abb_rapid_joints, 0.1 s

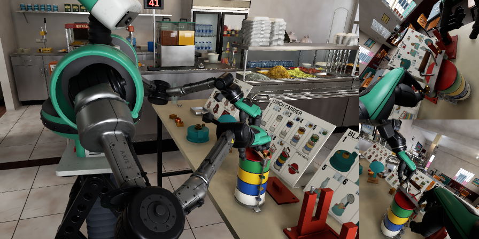R joints 22 56 -36 127 45 -40 28, 446 -82 256, 24 37 -90, 79 46 40, 30, tips 15 16 124, 15 78 125, 6 44 74, -10 40 66, -21 39 60. L joints 45 36 -46 106 45 -70 8, 519 81 244, 13 4 -99, -77 64 -8, 0, tips 15 -40 124, 16 -55 126, 6 -45 64, -10 -42 57, -22 -41 52. Torso joints 410. Base. Camera 84 -799 646, 17 92 -35, 98 -17 2
T_ROB_R: MoveAbsJ [22.4,55.7,-36.5,126.9,44.7,-40.4,27.6], vmax, fine, tool0;
T_ROB_R: g_MoveTo 29.6;
T_ROB_R: Set_thumb [15.1,16.1,124.3];
T_ROB_R: Set_index [14.7,77.5,125.5];
T_ROB_R: Set_middle [6.3,43.9,73.8];
T_ROB_R: Set_ring [-10.1,40.0,65.9];
T_ROB_R: Set_little [-21.1,39.2,59.9];
T_ROB_L: MoveAbsJ [45.0,35.7,-45.5,106.0,44.8,-70.5,8.2], vmax, fine, tool0;
T_ROB_L: g_MoveTo 0.0;
T_ROB_L: Set_thumb [14.8,-40.1,124.3];
T_ROB_L: Set_index [16.1,-54.6,125.9];
T_ROB_L: Set_middle [6.3,-45.0,64.3];
T_ROB_L: Set_ring [-10.4,-42.3,57.3];
T_ROB_L: Set_little [-21.8,-40.9,52.0];
Set_torso [410.1];
Set_base [0.0,0.0,0.0];

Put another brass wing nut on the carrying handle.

T_ROB_R: g_MoveTo 29.8;
T_ROB_R: Set_thumb [15.2,16.2,124.3];
T_ROB_R: Set_middle [6.3,43.9,73.9];
T_ROB_R: Set_ring [-10.2,40.2,65.5];
T_ROB_R: Set_little [-21.6,39.1,59.1];
T_ROB_L: Set_thumb [16.5,-47.7,121.8];
T_ROB_L: Set_index [17.2,-46.5,122.7];
T_ROB_L: Set_middle [6.3,-45.0,64.2];
T_ROB_L: Set_ring [-10.6,-42.5,57.0];
T_ROB_L: Set_little [-21.3,-40.5,52.3];
Set_base [0.0,0.1,0.0];
